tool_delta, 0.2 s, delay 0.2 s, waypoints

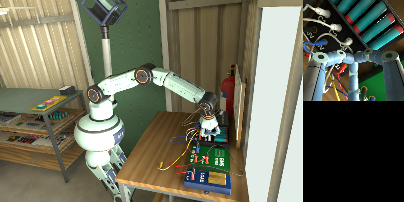R 264 642 975, 12 94 32, 2 32 -95, 0, tips 0 -6 133, 10 4 132, -5 3 134. Base. Camera 711, -4 39 92, 100 9 0

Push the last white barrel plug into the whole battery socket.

R499504507479492500500t500510493i488495492m513493489 B500501500
